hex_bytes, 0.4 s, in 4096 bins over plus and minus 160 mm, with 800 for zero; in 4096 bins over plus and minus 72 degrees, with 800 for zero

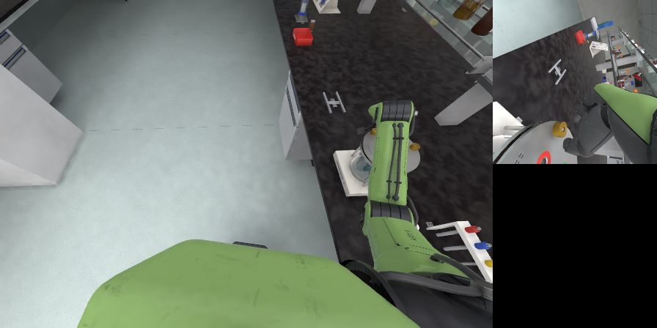R 497 532 458, 57 82 -2, 3 0 100, 19, tips 15 23 124, 15 71 125, 6 44 74, -10 40 66. Base. Camera 1589, 0 87 49, 100 0 0

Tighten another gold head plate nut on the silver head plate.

89A7FB8DC7FA7FD7F5CC2800800800800800800800800800800800800800800800
